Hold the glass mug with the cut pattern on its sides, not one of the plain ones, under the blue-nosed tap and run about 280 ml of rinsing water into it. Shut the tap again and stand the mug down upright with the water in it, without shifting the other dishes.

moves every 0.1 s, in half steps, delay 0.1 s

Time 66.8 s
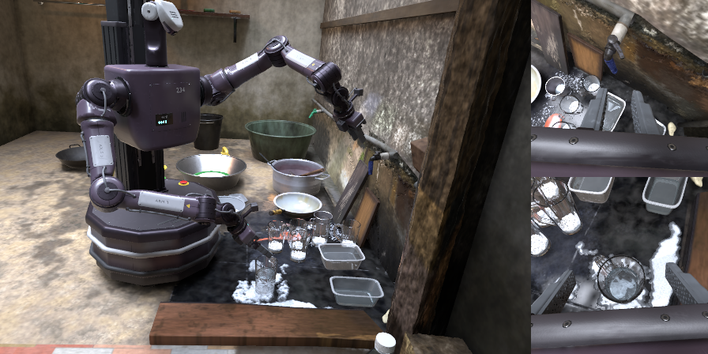C521 R509670530566571526537500407110e391610487 L593582571556577532549500413029e514509607

R497454498
R497472501
R498486499
hold
hold
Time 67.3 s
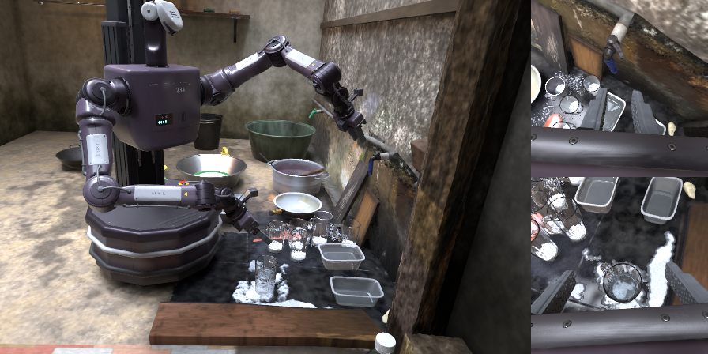C521 R509661529566571526537500407110e391608485 L593582571556577532549500413029e514509607

hold
hold
hold
R501502503
hold
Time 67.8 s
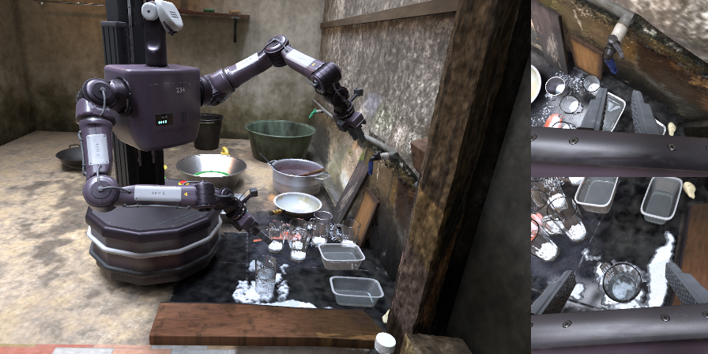C521 R509661529566571526537500407110e391608485 L593582571556577532549500413029e514509607

hold
hold
hold
hold
hold
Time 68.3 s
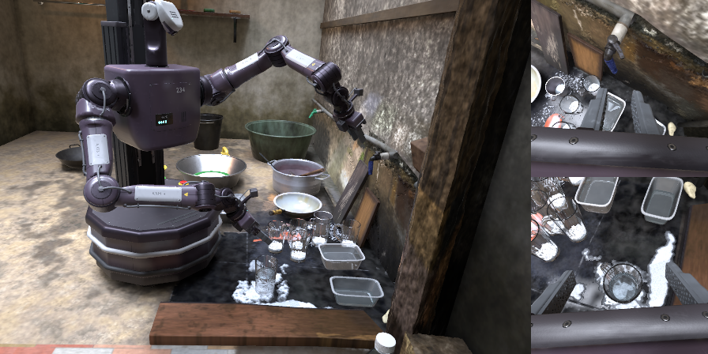C521 R509661530566571526537500407110e391608485 L593582571556577532549500413029e514509607

hold
hold
hold
hold
hold
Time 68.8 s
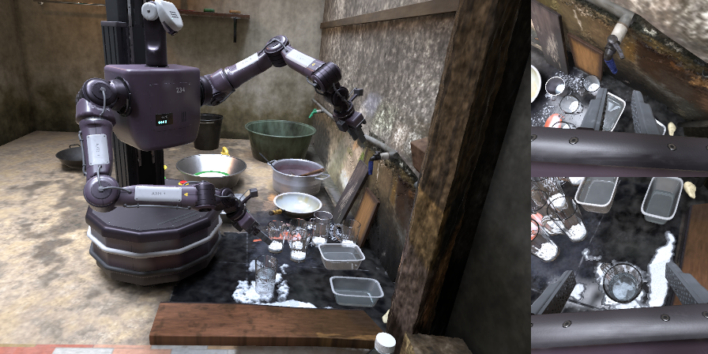C521 R509661530566571526537500407110e391608485 L593582571556577532549500413029e514509607

hold
hold
hold
hold
hold
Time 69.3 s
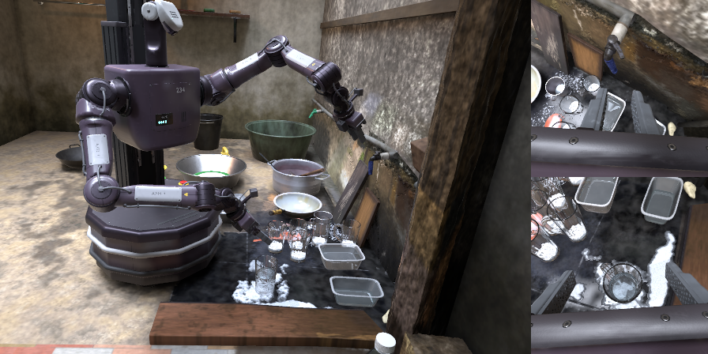C521 R509661530566571526537500407110e391608485 L593582571556577532549500413029e514509607

done
